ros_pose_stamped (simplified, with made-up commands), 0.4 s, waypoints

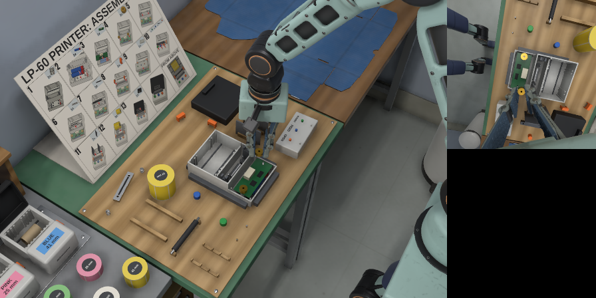R 465 -73 86, 0 0 -100, 89 45 0, 17. Base. Camera 120 628 1093, 32 -52 -79, -85 -53 0
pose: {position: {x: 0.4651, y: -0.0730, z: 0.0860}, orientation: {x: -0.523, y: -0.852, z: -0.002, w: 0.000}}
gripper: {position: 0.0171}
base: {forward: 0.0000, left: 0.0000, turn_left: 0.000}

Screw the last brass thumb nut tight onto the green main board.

pose: {position: {x: 0.4544, y: -0.0776, z: 0.0664}, orientation: {x: -0.424, y: -0.906, z: -0.001, w: 0.001}}
gripper: {position: 0.0118}
